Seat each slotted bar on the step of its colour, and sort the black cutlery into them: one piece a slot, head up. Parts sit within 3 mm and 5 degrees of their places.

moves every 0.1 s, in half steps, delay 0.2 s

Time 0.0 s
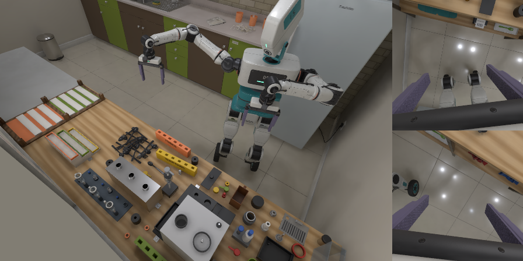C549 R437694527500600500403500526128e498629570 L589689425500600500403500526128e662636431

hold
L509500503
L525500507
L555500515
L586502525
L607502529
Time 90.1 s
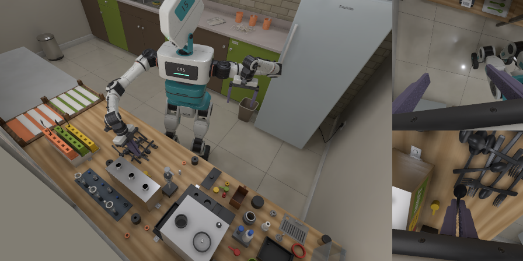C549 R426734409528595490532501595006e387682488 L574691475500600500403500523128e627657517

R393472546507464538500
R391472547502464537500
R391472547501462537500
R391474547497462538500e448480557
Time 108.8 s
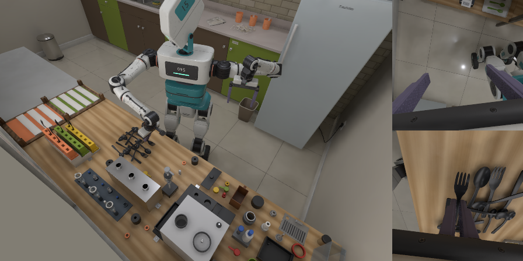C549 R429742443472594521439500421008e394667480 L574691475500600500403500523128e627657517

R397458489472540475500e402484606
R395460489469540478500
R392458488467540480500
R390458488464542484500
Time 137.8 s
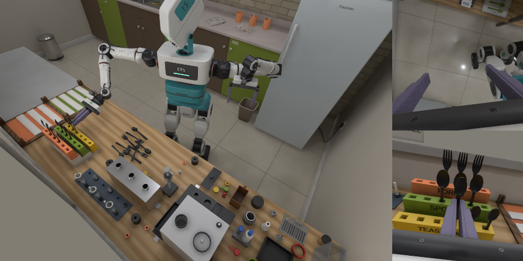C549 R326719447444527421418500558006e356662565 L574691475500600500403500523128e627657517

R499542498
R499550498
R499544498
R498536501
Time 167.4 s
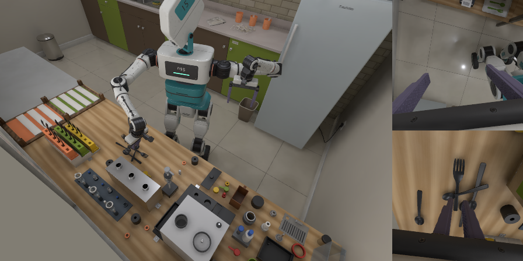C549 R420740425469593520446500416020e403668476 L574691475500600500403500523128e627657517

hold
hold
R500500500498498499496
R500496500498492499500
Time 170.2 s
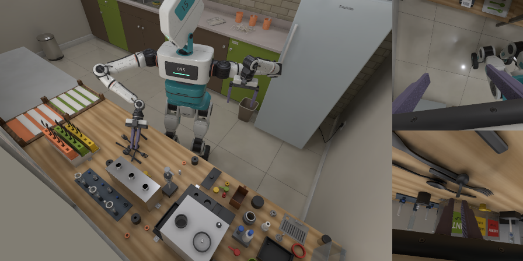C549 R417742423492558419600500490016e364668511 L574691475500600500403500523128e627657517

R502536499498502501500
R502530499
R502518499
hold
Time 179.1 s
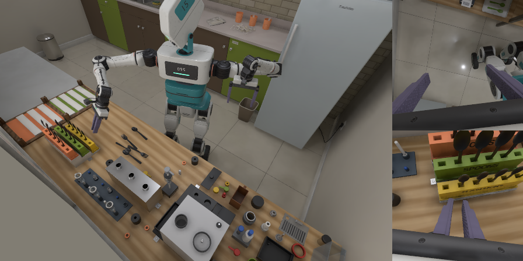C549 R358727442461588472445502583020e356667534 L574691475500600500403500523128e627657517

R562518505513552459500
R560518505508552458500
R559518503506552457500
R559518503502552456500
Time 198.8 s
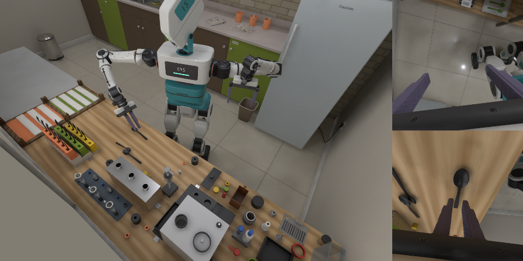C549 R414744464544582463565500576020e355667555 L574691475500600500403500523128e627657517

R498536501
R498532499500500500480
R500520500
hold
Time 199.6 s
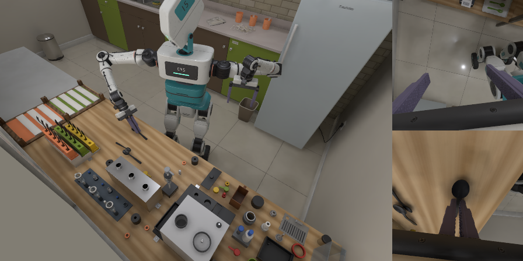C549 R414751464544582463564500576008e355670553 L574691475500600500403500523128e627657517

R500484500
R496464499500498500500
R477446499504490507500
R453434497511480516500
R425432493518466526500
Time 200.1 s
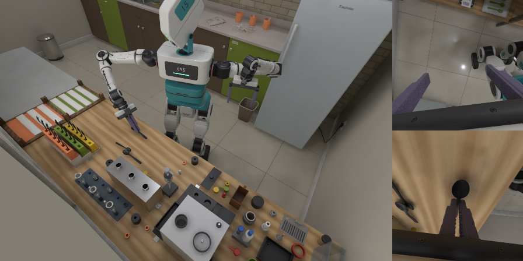C549 R414747464544582463564500577007e355669554 L574691475500600500403500523128e627657517

R404434493523456535500e497500434
R394436494522454539500
R390436493517452543500
R388438493514452546500
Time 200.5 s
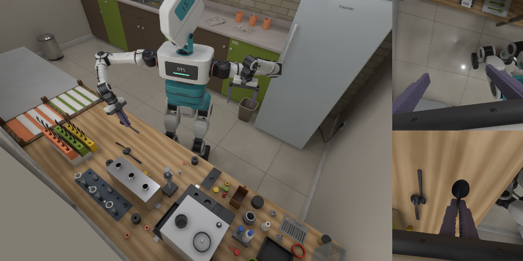C549 R399733463534592482544501590007e355668547 L574691475500600500403500523128e627657517

R387436492510452549500
R389436491506452548500
R388438493501452548500
R388438493495452547500
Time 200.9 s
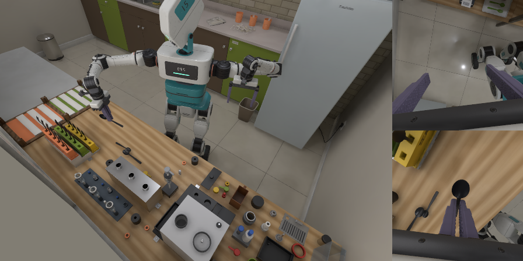C549 R374719461505600499509501600007e356665534 L574691475500600500403500523128e627657517

R387436492491452548500
R387436492487452548500
R388436493484454544500
R388436493479454542500
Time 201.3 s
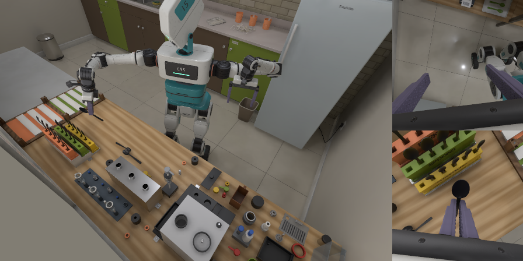C549 R350705459472596492473501596007e355662536 L574691475500600500403500523128e627657517

R389436491476452540500
R393438492473452537500
R400444492472456531500
R414466490474464524500
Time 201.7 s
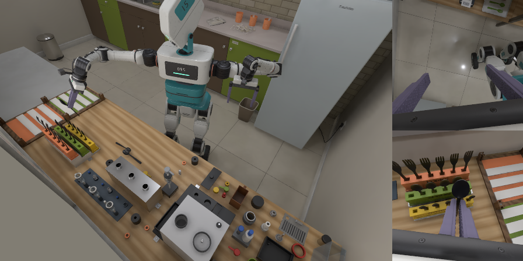C549 R325691457452580464441500580007e355660553 L574691475500600500403500523128e627657517

R430496487478472519500
R451532483484482511500
R470560482491492505500
R480574481
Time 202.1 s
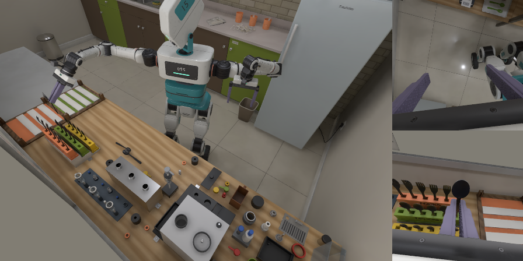C549 R306683455452561437420499561007e357659568 L574691475500600500403500523128e627657517

R486574481
R492560486
R495544491
R496524495
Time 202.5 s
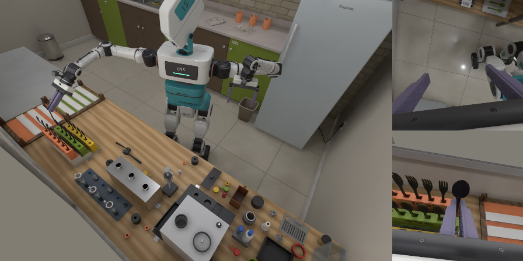C549 R301698451453558433418500558007e357659567 L574691475500600500403500523128e627657517

hold
hold
hold
R502516501
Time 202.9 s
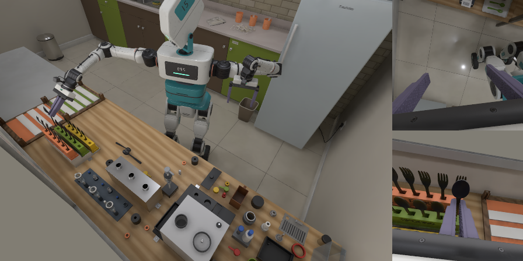C549 R300704450453558433418500558007e357660566 L574691475500600500403500523128e627657517

R502534501
R500538500
R500536500
R500540500
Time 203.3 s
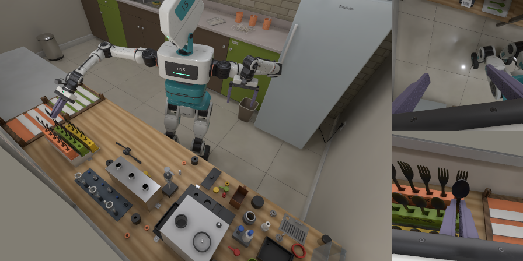C549 R300708450453558433418500558007e357660566 L574691475500600500403500523128e627657517

R499548498
R498546499501502502500
R498536501
R500520500500500500500
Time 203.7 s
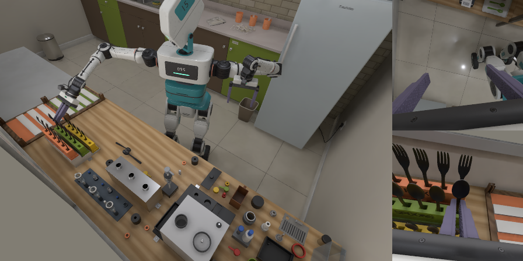C549 R300718449453558434418500558007e356661564 L574691475500600500403500523128e627657517

hold
hold
hold
R500500500500500500510
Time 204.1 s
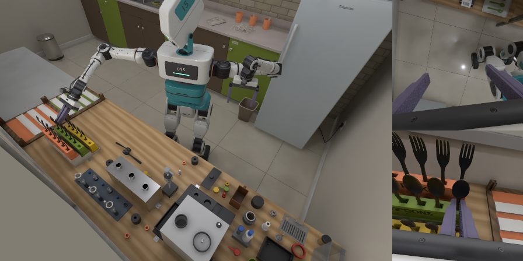C549 R300721449452558434419499558007e356662563 L574691475500600500403500523128e627657517

R500500500500500500508
hold
hold
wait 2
R504494505
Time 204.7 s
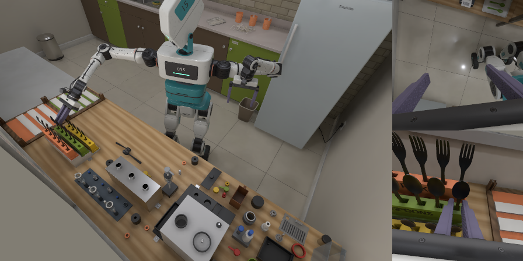C549 R300721449452558434419499558017e356662563 L574691475500600500403500523128e627657517

R511486516
R522472525
R529460529502500499500
R533444511505500496500
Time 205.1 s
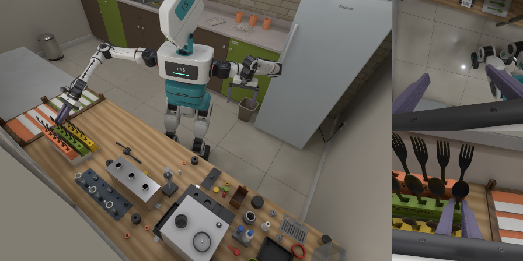C549 R301720451452558434419499558015e356661565 L574691475500600500403500523128e627657517

R533426476510500491500
R533422442516500489519
R536432423517500487500
R533452421517502487500
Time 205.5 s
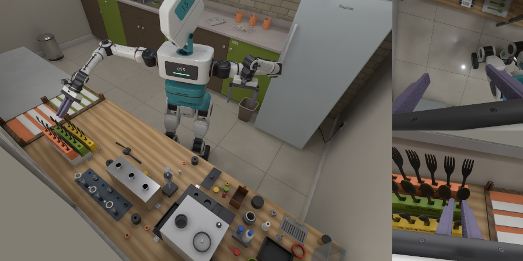C549 R308707453454561436419500558015e357659568 L574691475500600500403500523128e627657517

R528478431516502489500
R514508448510500493500
R496538466e501506462
R488550481e500502487
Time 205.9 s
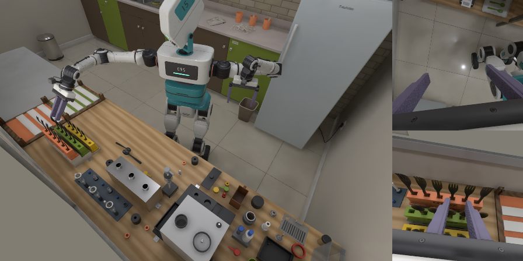C549 R315697436460573445419500559034e355663546 L574691475500600500403500523128e627657517

R490544486e501504496
R493528492e501506496
R496512495e501506498
hold
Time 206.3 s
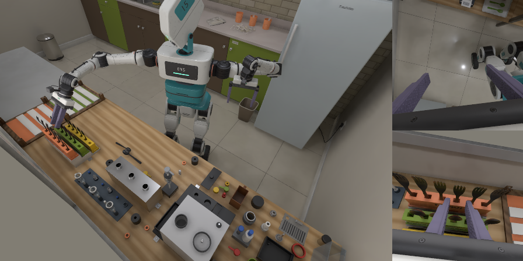C549 R314706431461575446419500559034e355665540 L574691475500600500403500523128e627657517

hold
hold
R496510495497500503483
R492520488493498504500
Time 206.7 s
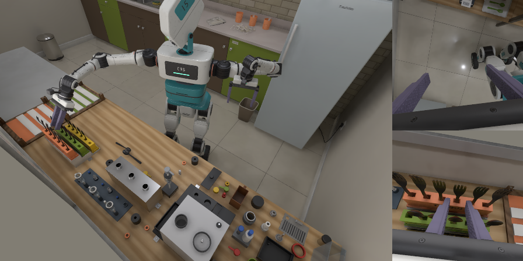C549 R313707430461575446419500559034e355665540 L574691475500600500403500523128e627657517

R489524484
R488520487
R495516489
R496508495
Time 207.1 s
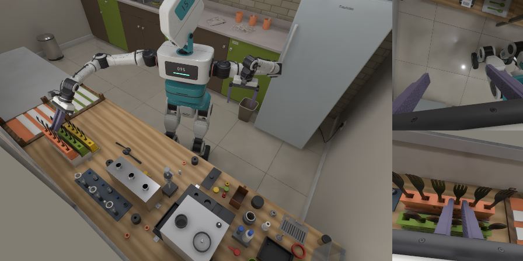C549 R312711428460572444418500558017e355667539 L574691475500600500403500523128e627657517

hold
hold
R499500498500500500483
hold
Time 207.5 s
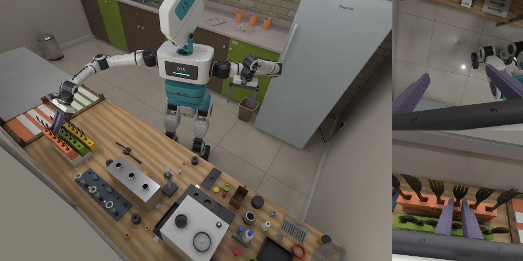C549 R311713427460572443418500558017e355667538 L574691475500600500403500523128e627657517

R500500500
hold
hold
hold
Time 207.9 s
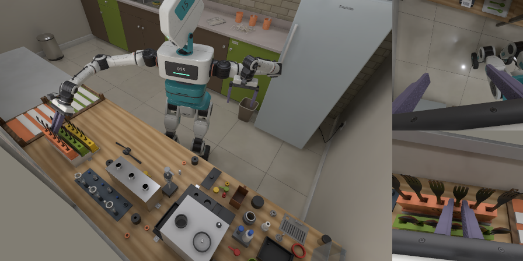C549 R311713426460572443418500558009e355667538 L574691475500600500403500523128e627657517

hold
R500496500
R500492500
R496490495505502496500
R493486492510504493500
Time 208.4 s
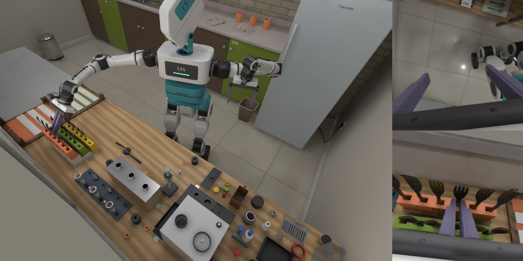C549 R311712426460572444418500558008e355667538 L574691475500600500403500523128e627657517

R496474493508502493500
R498462499
R501454502
R501450502
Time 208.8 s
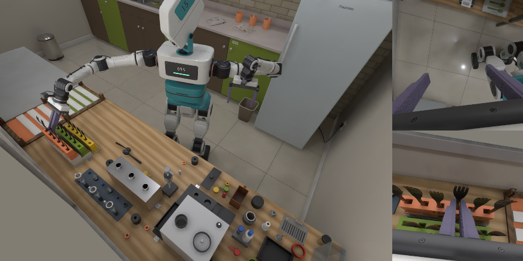C549 R310708425462577448419500559008e356666532 L574691475500600500403500523128e627657517

R501444502
R501442502502500499500
R501464502
R502488499
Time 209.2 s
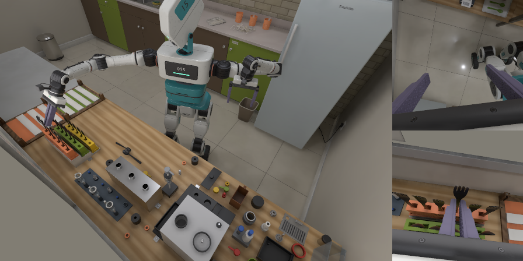C549 R310696426462577448419500559008e356664531 L574691475500600500403500523128e627657517

hold
R500500500
R500502500
R500512500500502500500
R500522500500504500500
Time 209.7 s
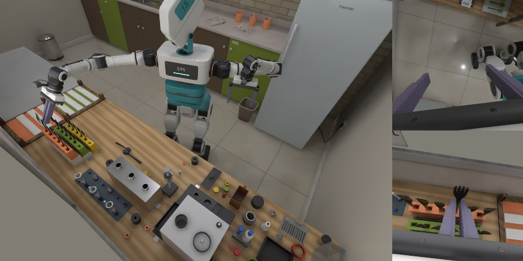C549 R310693426462577449419500559008e357662530 L574691475500600500403500523128e627657517

R500528500
R500528500
R500528500
R500532500
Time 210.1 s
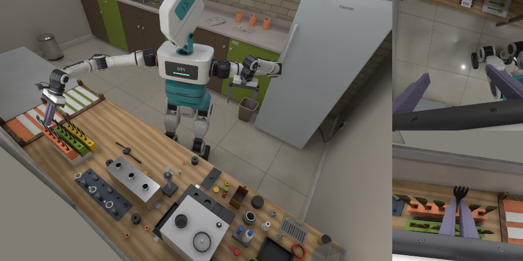C549 R310697426461577449420500560008e357664530 L574691475500600500403500523128e627657517

R499542498e498502507
R499548498e500508506
R498544501e500512506
R500538500
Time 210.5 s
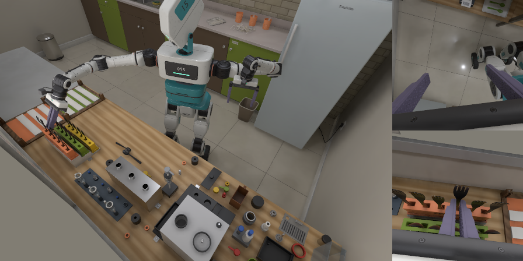C549 R310705426461577449420500560008e356665531 L574691475500600500403500523128e627657517

R500520500
hold
hold
R500500500500500500510
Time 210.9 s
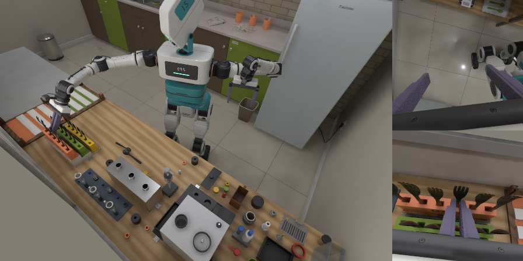C549 R310713425461577449420500560008e356667532 L574691475500600500403500523128e627657517

R500500500500500500507
hold
hold
R501498502
R507488508
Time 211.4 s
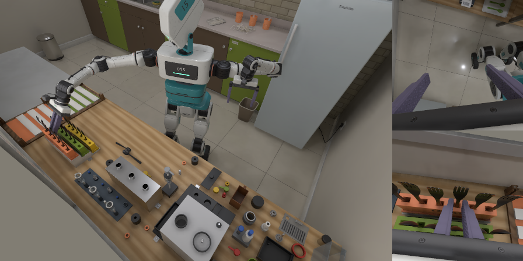C549 R310712426461577449420500560018e356667532 L574691475500600500403500523128e627657517

R513472517500502500500
R526456524502504499500
R538446524505508496500
R560438512513520488500
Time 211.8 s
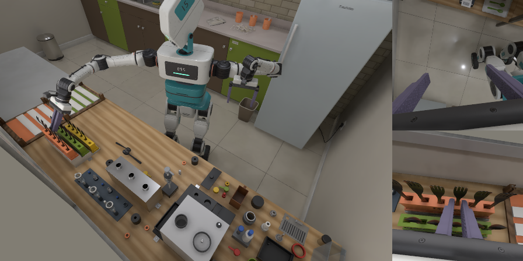C549 R312708428461577450421500561015e356666534 L574691475500600500403500523128e627657517

R579434498521532479505
R592432486524540474500
R597430484524544470500e549446375
R606434484523548466500e564438379
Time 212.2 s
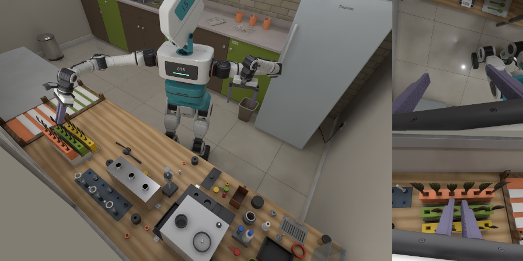C549 R326694430462586465433501574015e357662527 L574691475500600500403500523128e627657517

R609440482521550465500e578436383
R615464481519550459500e584448402
R618492482514552456500e575468422
R613524481508552458500e547496453
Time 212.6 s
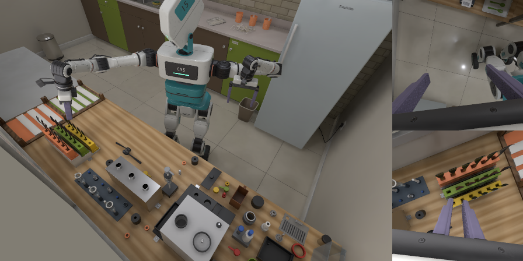C549 R350681426479597491464500593020e371650502 L574691475500600500403500523128e627657517

R607550481505548459500e513526481
R595572484501544462500
R587586485498540465500
R580594487495536468500
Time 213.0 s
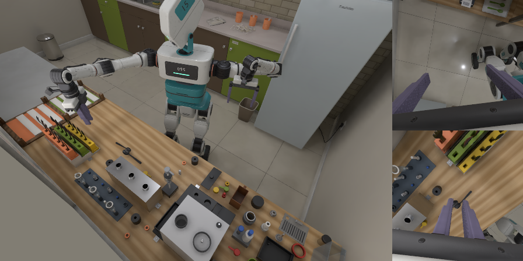C549 R374688422510600500502500600020e381648490 L574691475500600500403500523128e627657517

R573598487491534469500
R569600488490534472500e465586550
R569602488490532472500
R570602490488532474500
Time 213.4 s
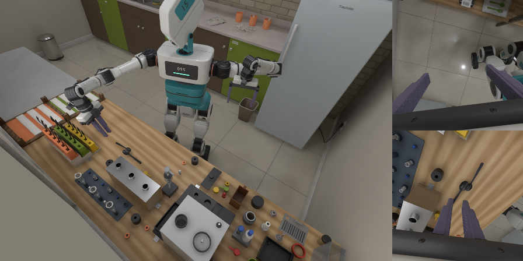C549 R392708420531595491529499596020e375667495 L574691475500600500403500523128e627657517

R568602490486530475500
R558596491486526479500
R546586493489522483500
R528564496493514490500
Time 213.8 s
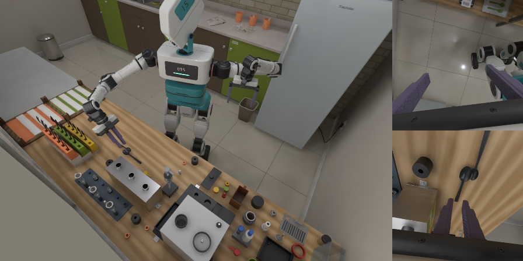C549 R407731417544586475550499586020e371684506 L574691475500600500403500523128e627657517

R512542499494506495500
R504522499
hold
hold
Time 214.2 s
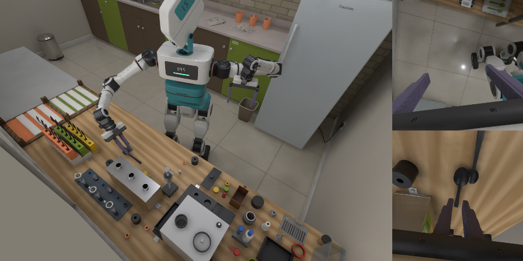C549 R412743417547582467558499581020e371694513 L574691475500600500403500523128e627657517

hold
R500514500
R500528500
R500536500501500502500
R500532500501500502480
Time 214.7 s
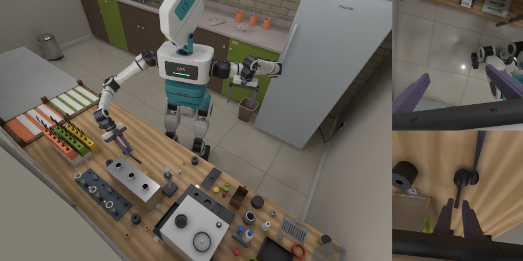C549 R412745417547582467558500582020e371694513 L574691475500600500403500523128e627657517

R501520502
hold
hold
hold
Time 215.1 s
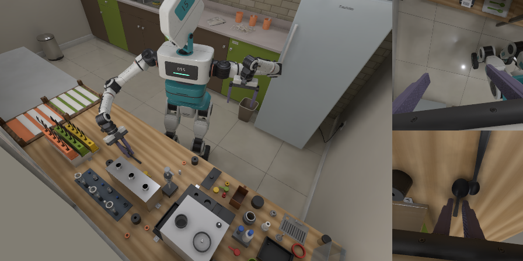C549 R412751417547582467558500582020e372697513 L574691475500600500403500523128e627657517

hold
R499496498
R499482498
R498466501501498502500
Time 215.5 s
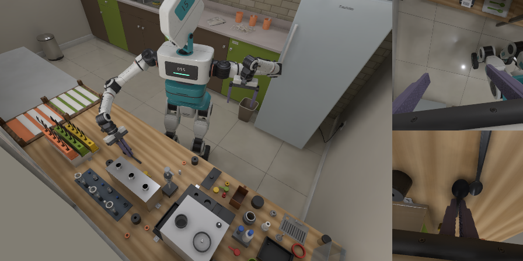C549 R412751417547582467558500582007e372697514 L574691475500600500403500523128e627657517

R486448502505488509500e493464477
R470436503511476517500
R449436505517462530500
R438442508519452542500
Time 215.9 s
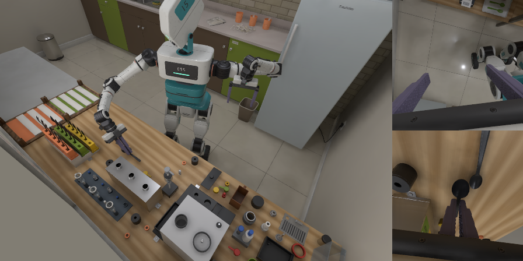C549 R411744417545584470555501584007e371693512 L574691475500600500403500523128e627657517

R431442508516448547500
R429444508512448549500
R429448508508448550500
R429450508503446551500
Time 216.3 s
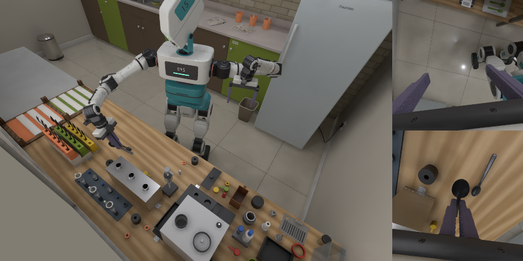C549 R398730418526596493524501597007e376678497 L574691475500600500403500523128e627657517

R429454508496446551500
R429456508492448550500
R427460507487448548500e459476543
R429464506483448547500
